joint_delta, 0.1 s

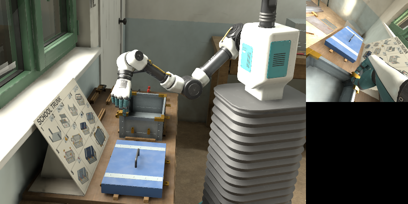R joints 46 -8 83 29 -104 -50, 588 -74 147, 1 2 -100, 39 92 3, 3, tips 17 33 124, 16 57 126, 7 45 63, -10 43 56, -22 42 51. Torso joints 311. Base. Camera 876 1268 765, -27 -88 -38, -96 28 4

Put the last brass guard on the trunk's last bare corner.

R495501497500506495497t501514495i502484495m500500500r500500500l501499501 B500500500
